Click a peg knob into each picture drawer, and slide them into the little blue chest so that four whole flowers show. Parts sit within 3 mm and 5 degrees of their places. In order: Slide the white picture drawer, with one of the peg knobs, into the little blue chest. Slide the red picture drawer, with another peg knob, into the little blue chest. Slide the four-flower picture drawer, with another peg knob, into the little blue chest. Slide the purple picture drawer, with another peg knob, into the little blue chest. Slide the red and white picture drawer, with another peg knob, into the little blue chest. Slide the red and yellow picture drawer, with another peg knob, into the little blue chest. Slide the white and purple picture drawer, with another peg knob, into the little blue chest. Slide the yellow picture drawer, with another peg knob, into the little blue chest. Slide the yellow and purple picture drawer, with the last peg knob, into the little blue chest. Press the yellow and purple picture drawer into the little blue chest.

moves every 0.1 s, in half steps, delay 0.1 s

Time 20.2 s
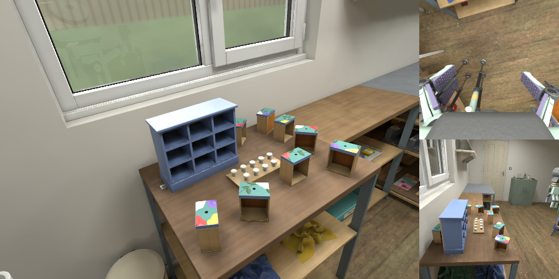C529 R597579294500600500595500531120e644558229

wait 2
R497498504502494499500
R495496512504486498500e498496510
R490492519505478497500e497490515
R486488525509470495500e495488521
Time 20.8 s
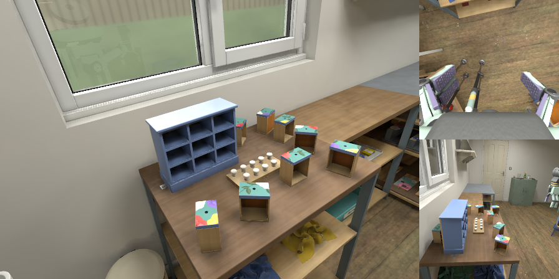C529 R597578296501600501593498537120e644558230

R481484533511460492500e495488530
R476482540513450491500e494486535
R470478546514444488500e491480539
R465474548515438485500e489478542
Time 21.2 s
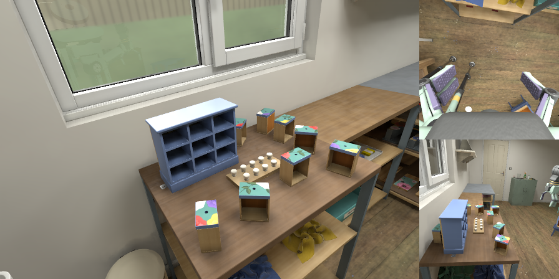C529 R592574304506599512574488566120e642554238

R458470552517430482500e486476546
R454466554518426479500e484478547
R446460556519420476500e483476548
R439458555520416474500e477476551
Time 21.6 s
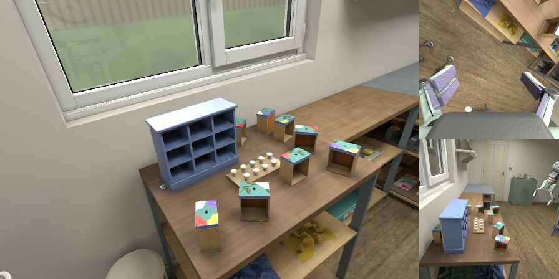C529 R584568314510596525535473590120e640550245

R433454554521416471500e474474553
R431452548521418468500e475476550
R426448544521416464500e472474549
R421448540522416461500e468474547
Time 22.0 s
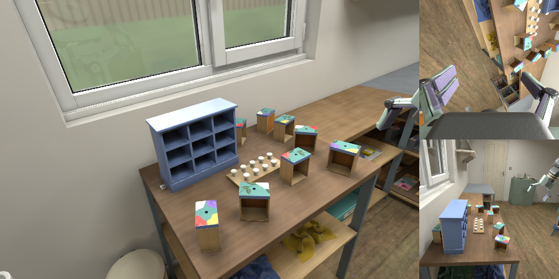C529 R570558325509589544471460587120e635545256

R421446535522422461500e469476544
R423446530522426461500e468478542
R424448523522432461500e468480538
R424450518525434462500e469484535
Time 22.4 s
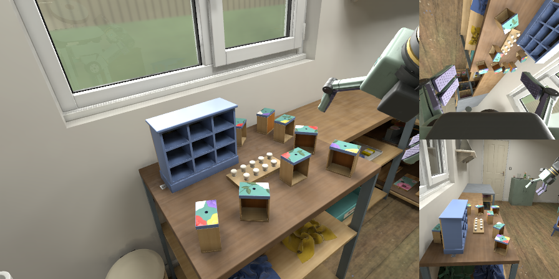C529 R554547332504579561420466550120e628539266

R431454512522444465500e472484528
R436456507521448466500
R446462504518458470500
R452466503518464474500
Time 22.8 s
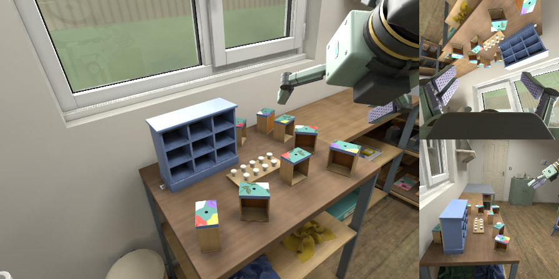C529 R539538334497569572402485510120e621535272

R462474500515472481500
R472480499510478485500
R484488500506488490500
R491494500504494495500
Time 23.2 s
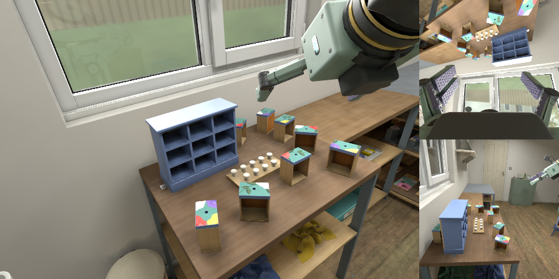C529 R532532334492564577400499491120e618533275

R496500500502498499500
R500500500
hold
hold
Re498508510
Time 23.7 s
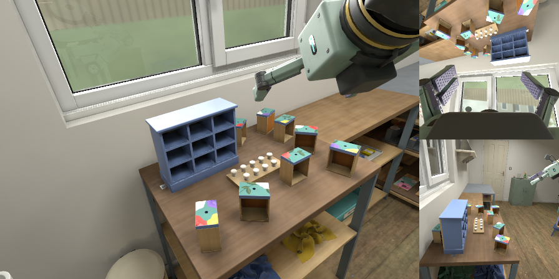C529 R531532334492563577401500489120e617533276

Re494520526
hold
hold
hold
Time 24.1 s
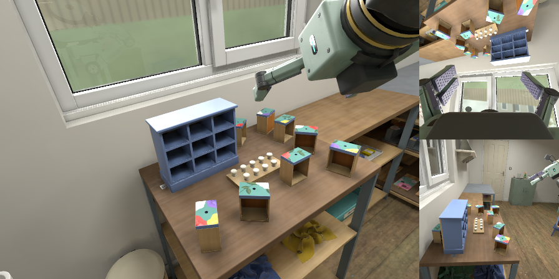C529 R531532334491563577401500489120e617535279

hold
B506495507
B518487520
B532478535
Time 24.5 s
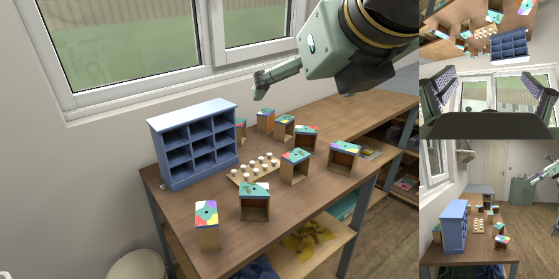C529 R530531335491562577401500488120e616535280

B542472545
B547469550
B545470548
B538474541
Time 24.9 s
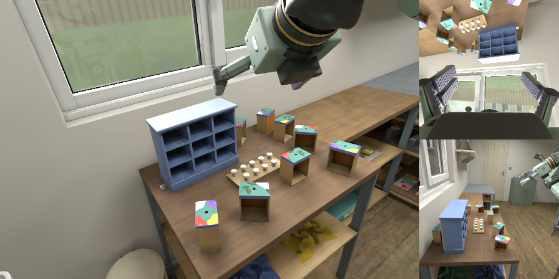C529 R515532349481563575403500475120e608535302

B527481531
B513490516
hold
hold
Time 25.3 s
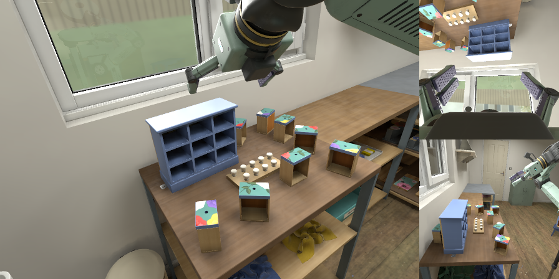C529 R505532356475563574405500468120e600535319

hold
hold
hold
hold
R501514511494506501460
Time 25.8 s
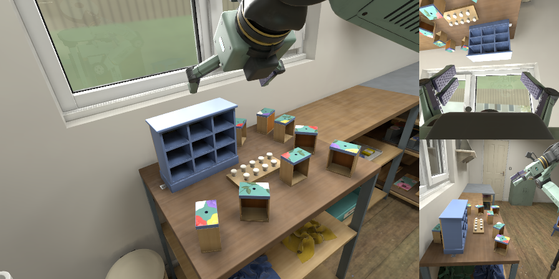C529 R506532355475563574405500468120e601535319

R501528522489512501460
R503542535484518504460
R504552541480522506460
R505562547476526506460
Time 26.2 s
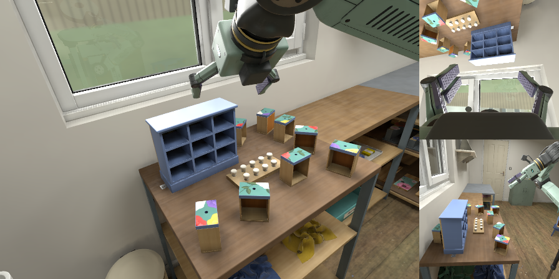C529 R506537359480567571403497475108e599536320

R503570553475528504460e483510518
R504576559475528504460e484514520
R505580561474528507460e481522524
R504586563474530507460e479530529
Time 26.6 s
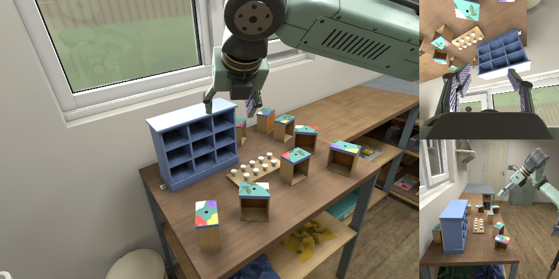C529 R507551370490579561401491496072e596539324

R504588563474530507468e476534531
R505592568473530505500e474538532
R505592568473528505500e471542531
R504594566476528506500e470546532
